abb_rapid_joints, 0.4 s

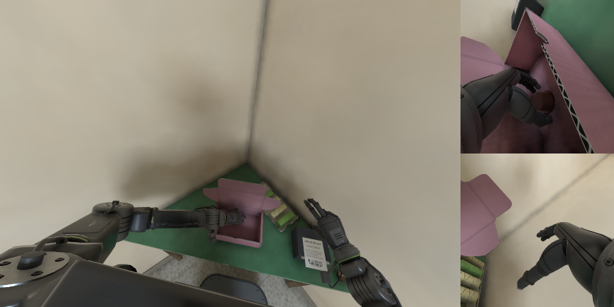R joints -40 33 3 126 -35 9 51, 381 -221 241, 74 22 -63, 52 40 75, 81, tips 13 -11 103, 20 89 104, 5 90 105, -8 34 55, -18 33 50. L joints 32 35 -88 94 9 -28 8, 393 48 24, 35 9 -93, -25 97 0, 55, tips 12 -5 105, 20 -73 105, 5 -73 105, -8 -34 56, -18 -33 50. Torso joints 881. Base. Camera 130 14 770, 67 13 -73, 19 -98 0
T_ROB_R: MoveAbsJ [-40.2,32.8,3.0,126.0,-35.3,9.0,51.0], vmax, fine, tool0;
T_ROB_R: g_MoveTo 80.6;
T_ROB_R: Set_thumb [12.7,-10.6,103.2];
T_ROB_R: Set_index [19.7,88.9,104.3];
T_ROB_R: Set_middle [5.4,89.6,105.3];
T_ROB_R: Set_ring [-8.4,33.9,55.4];
T_ROB_R: Set_little [-17.7,32.8,50.1];
T_ROB_L: MoveAbsJ [32.5,35.2,-87.8,93.9,9.0,-28.2,8.2], vmax, fine, tool0;
T_ROB_L: g_MoveTo 55.3;
T_ROB_L: Set_thumb [12.4,-5.0,104.7];
T_ROB_L: Set_index [19.7,-72.9,105.5];
T_ROB_L: Set_middle [5.4,-72.9,105.2];
T_ROB_L: Set_ring [-8.0,-33.7,55.6];
T_ROB_L: Set_little [-18.2,-32.8,50.2];
Set_torso [880.6];
Set_base [0.0,0.0,0.0];

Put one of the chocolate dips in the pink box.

T_ROB_R: MoveAbsJ [-39.5,35.1,0.6,126.1,-33.2,7.8,53.9], vmax, fine, tool0;
T_ROB_R: g_MoveTo 66.8;
T_ROB_R: Set_thumb [12.7,0.7,104.3];
T_ROB_R: Set_index [19.7,74.1,105.5];
T_ROB_R: Set_middle [5.4,77.3,105.3];
T_ROB_R: Set_ring [-8.4,33.9,55.1];
T_ROB_R: Set_little [-17.4,32.8,49.9];
T_ROB_L: MoveAbsJ [32.4,35.0,-87.8,93.4,9.1,-27.8,8.1], vmax, fine, tool0;
T_ROB_L: g_MoveTo 46.5;
T_ROB_L: Set_thumb [12.5,-9.0,104.7];
T_ROB_L: Set_index [19.7,-67.9,105.4];
T_ROB_L: Set_middle [5.4,-68.0,105.2];
T_ROB_L: Set_ring [-8.0,-33.7,55.7];
T_ROB_L: Set_little [-18.1,-32.8,50.3];
